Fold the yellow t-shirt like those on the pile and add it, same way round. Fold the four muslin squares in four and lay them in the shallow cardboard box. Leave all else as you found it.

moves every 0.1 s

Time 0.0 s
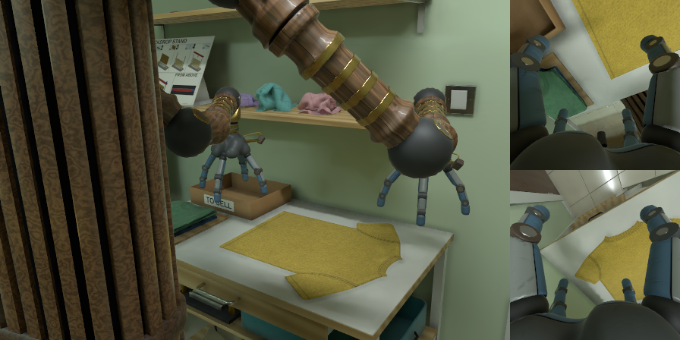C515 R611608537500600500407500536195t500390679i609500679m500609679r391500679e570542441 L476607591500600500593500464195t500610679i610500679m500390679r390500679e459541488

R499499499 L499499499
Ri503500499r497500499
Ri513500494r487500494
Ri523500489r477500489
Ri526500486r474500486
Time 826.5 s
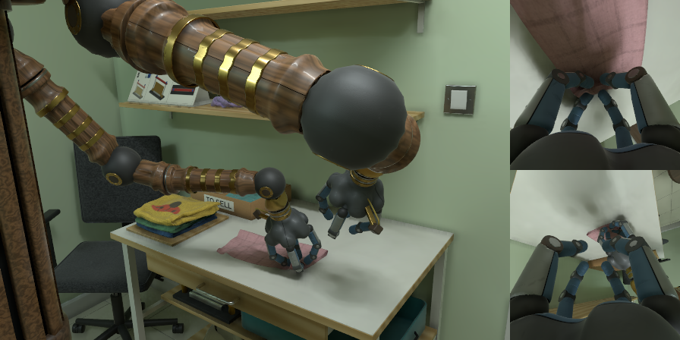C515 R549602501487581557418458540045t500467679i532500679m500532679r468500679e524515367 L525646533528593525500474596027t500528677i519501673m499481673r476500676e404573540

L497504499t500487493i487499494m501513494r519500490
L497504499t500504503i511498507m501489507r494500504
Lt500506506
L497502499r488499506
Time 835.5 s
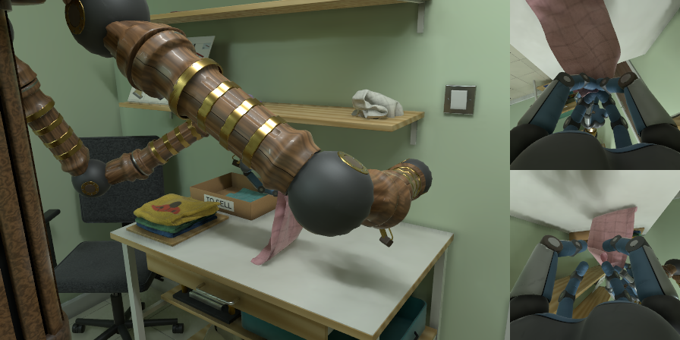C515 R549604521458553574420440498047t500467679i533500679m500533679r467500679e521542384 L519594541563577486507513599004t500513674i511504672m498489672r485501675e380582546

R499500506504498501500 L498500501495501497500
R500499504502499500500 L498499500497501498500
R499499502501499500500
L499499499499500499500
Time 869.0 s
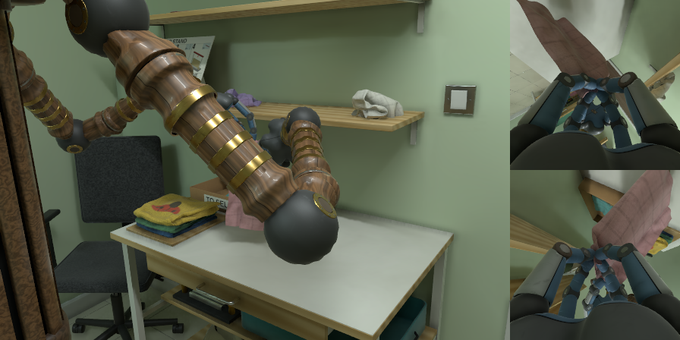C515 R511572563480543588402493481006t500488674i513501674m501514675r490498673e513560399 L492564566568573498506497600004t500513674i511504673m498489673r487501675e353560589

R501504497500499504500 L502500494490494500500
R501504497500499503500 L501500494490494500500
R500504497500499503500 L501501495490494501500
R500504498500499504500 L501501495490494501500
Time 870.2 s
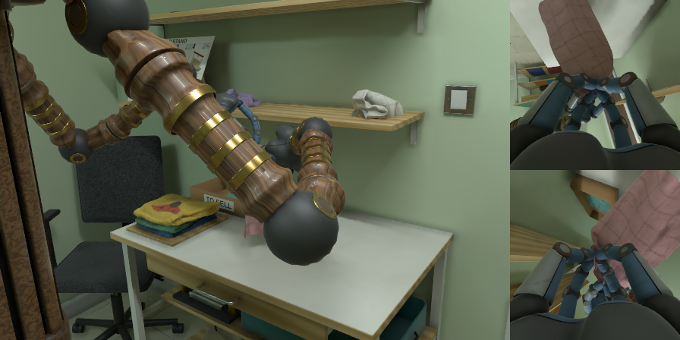C515 R512576562472541587404483477006t500488674i513501674m501514675r490498673e513560398 L494566562568572489488526596004t500513674i511504673m497489673r487502675e357566582

R499499499
hold
hold
hold
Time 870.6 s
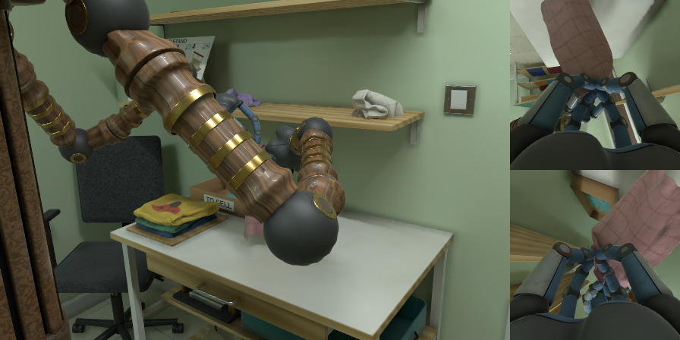C515 R513576561472541587404483477006t500488674i513501674m501514675r490498673e513560398 L495566562568572489488526596004t500513674i511504673m497489673r487502675e357566582

hold
hold
hold
hold
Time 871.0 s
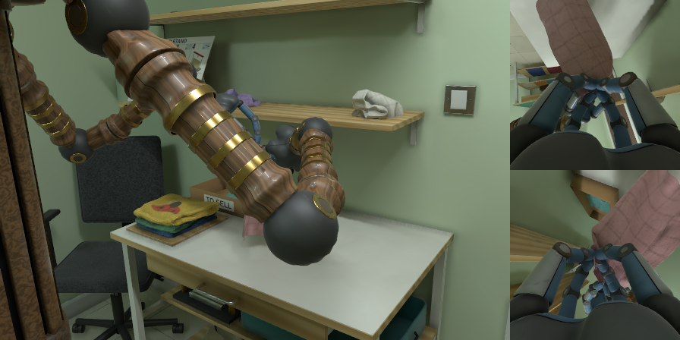C515 R513576561472541587404483477006t500488674i513501674m501514675r490498673e513560398 L495566562568572489488526596004t500513674i511504673m497489673r487502675e357566582

hold
hold
hold
hold
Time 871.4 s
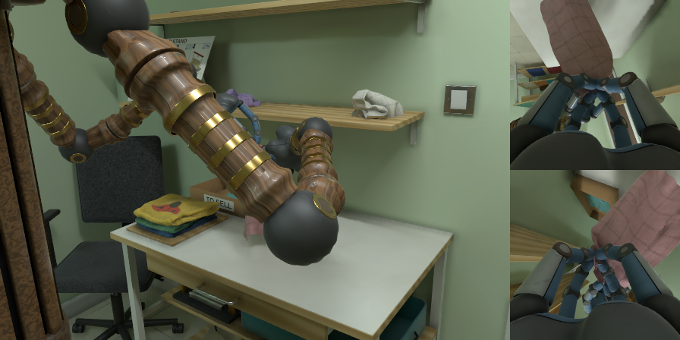C515 R513576561472541587404483477006t500488674i513501674m501514675r490498673e513560398 L495566562568572489488526596004t500513674i511504673m497489673r487502675e357566582

hold
hold
hold
hold
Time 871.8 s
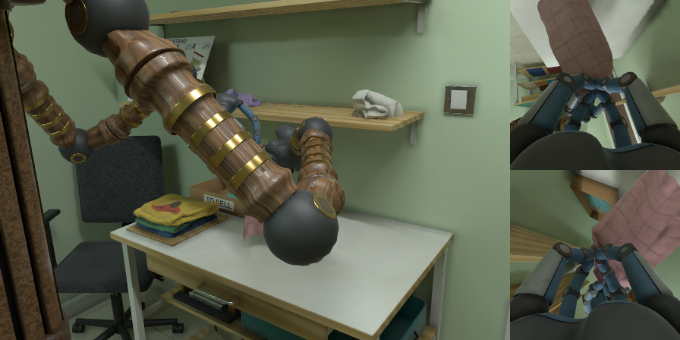C515 R513576561472541587404483477006t500488674i513501674m501514675r490498673e513560398 L495566562568572489488526596004t500513674i511504673m497489673r487502675e357566582

hold
hold
hold
Rt500513492
Rt500508495i484499490m499482488r514502491
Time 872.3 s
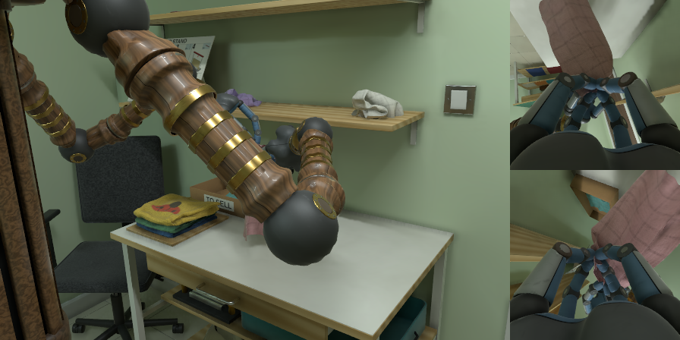C515 R513576561472541587404483477006t500488674i513501674m501514675r490498673e513560398 L495566562568572489488526596004t500513674i511504673m497489673r487502675e357566582

Rt500497501i499499499m499498497r499502500
Rt500488505i511499505m499511503r486502505
R499499499t500488505i511500505r486503506
R500499498t500486504i516500505m500515504r483502505
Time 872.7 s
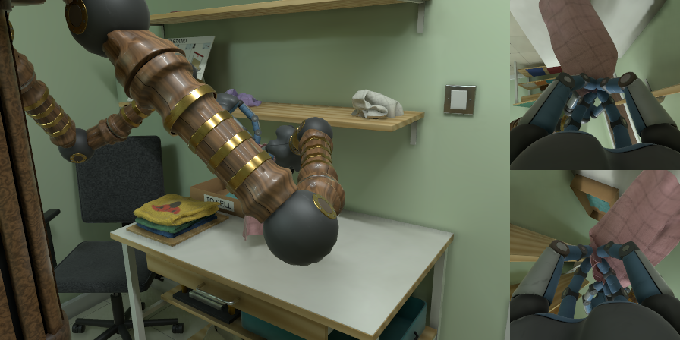C515 R513576561472541587404483478023t500478678i520500678m500521677r480500677e513560398 L495566562568572489488526596004t500513674i511504673m497489673r487502675e357566582

Rt500496501i506500502m500506502r494501502
R499499498t500494500i508500500m500507501r493500500
R499500498t500499499i502500499m500502500r498500499
Rt500493500i507500500m500507500r493500500
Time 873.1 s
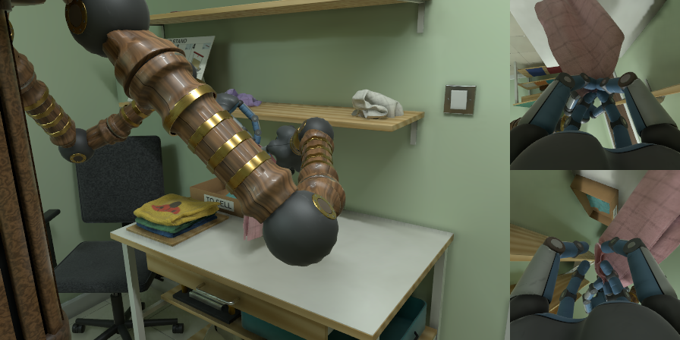C515 R513576560472541587404483477039t500470679i530500679m500530679r471500679e513560397 L495565562568572489488526596004t500513674i511504673m497489673r487502675e357566582

R500499499t500498500i502500500m500502500r498500500
R500499498t500494500i507500500m500507500r493500500
Ri505500500
Rt500496500
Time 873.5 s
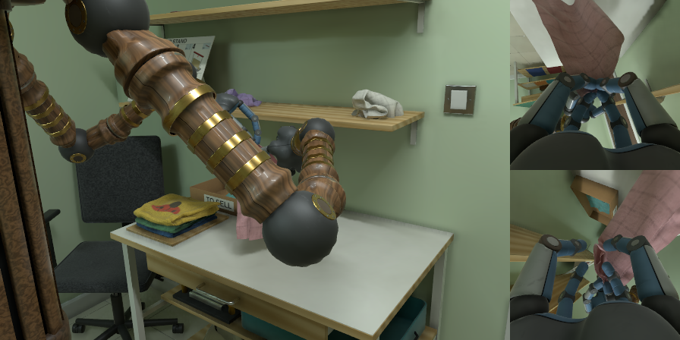C515 R514576560472541587404483478051t500464679i536500679m500536679r465500678e513560397 L495566562568572489488526596004t500513674i511504673m497489673r487502675e357566582

hold
hold
hold
hold
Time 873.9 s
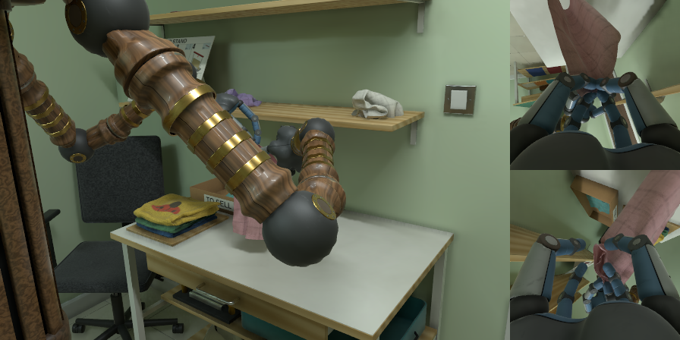C515 R514576560472541587404483477055t500463679i537500679m500537679r463500679e513560397 L495566562568572489488526596004t500513674i511504673m497489673r487502675e357566582

hold
hold
hold
hold
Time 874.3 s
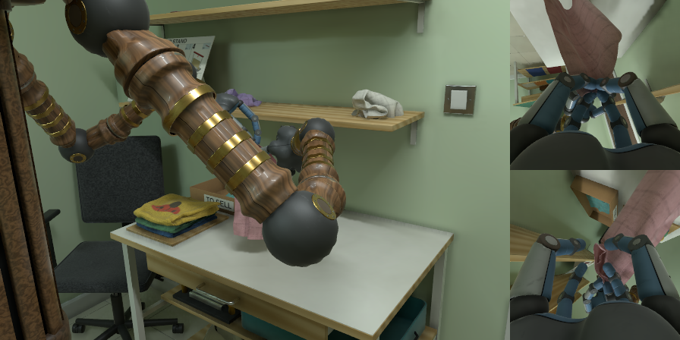C515 R514576560472541587404483477055t500463679i537500679m500537679r463500679e513560397 L495566562568572489488526596004t500513674i511504673m497489673r487502675e357566582

hold
hold
hold
hold
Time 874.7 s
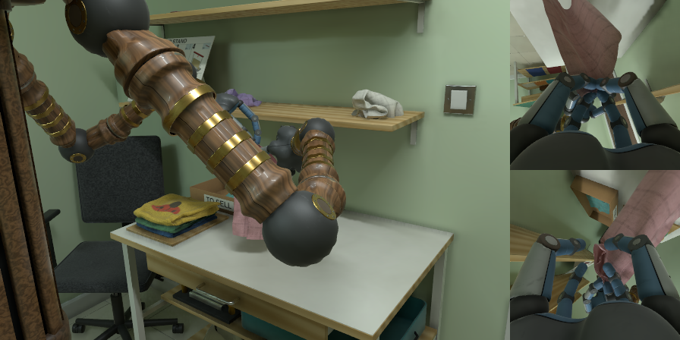C515 R514576560472541587404483477055t500463679i537500679m500537679r463500679e513560397 L495566562568572489488526596004t500513674i511504673m497489673r487502675e357566582

hold
hold
hold
hold
